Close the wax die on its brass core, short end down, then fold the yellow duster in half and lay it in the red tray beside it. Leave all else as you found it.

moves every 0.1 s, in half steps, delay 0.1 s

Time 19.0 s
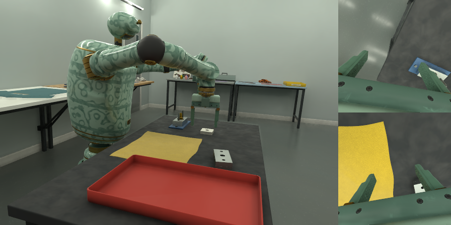C511 R541560496500600501599500483090e483487453 L550545636501600500490500401110e495503682

R523498391498494501506
R523500391
R522504394499496498504
R521514401499496498500
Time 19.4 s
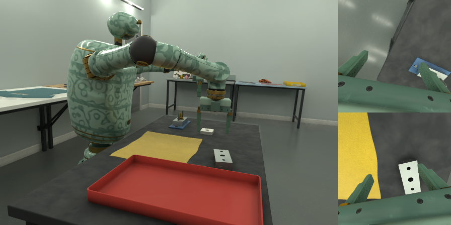C511 R547560473499600500599501486100e479489448 L550545636501600500490500401110e495503682

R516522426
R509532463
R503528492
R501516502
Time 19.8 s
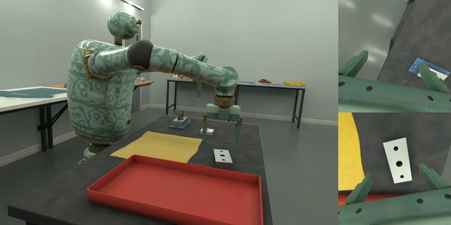C511 R550566460500600501599500488100e480493448 L550545636501600500490500401110e495503682

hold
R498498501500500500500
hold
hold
